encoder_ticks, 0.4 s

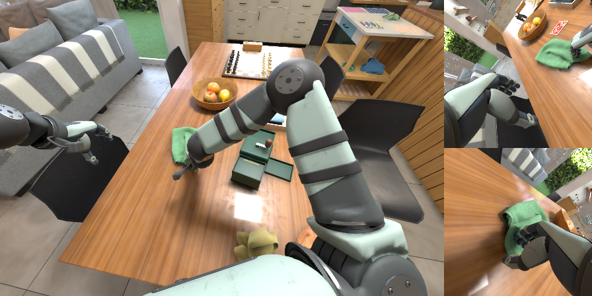R joints 123 2 49 111 45 18 5, 479 1 768, -1 0 -100, 98 19 -1, 37, tips 13 14 104, 18 64 105, 3 64 105, -11 64 102. L joints 140 57 70 118 72 -8 -41, 467 230 966, -1 0 -100, -97 26 1, 66, tips 12 0 104, 17 -78 105, 3 -79 105, -11 -79 102. Torso joints 584. Base. Head -15 52. Camera 126 -18 1310, 59 -16 -79, -26 -97 0
3446,2066,2608,3316,2564,2258,2099,37,13,14,104,18,64,105,3,64,105,-11,64,102,3645,2697,2841,3395,2864,1960,1580,66,12,0,104,17,-78,105,3,-79,105,-11,-79,102,584,0,0,2048,1878,2639

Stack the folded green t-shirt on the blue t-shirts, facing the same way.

3439,2062,2604,3315,2561,2265,2100,37,13,14,104,18,64,105,3,64,105,-11,64,102,3645,2697,2841,3394,2864,1960,1580,66,12,0,105,17,-79,105,3,-80,105,-10,-79,102,584,0,0,2048,1879,2639
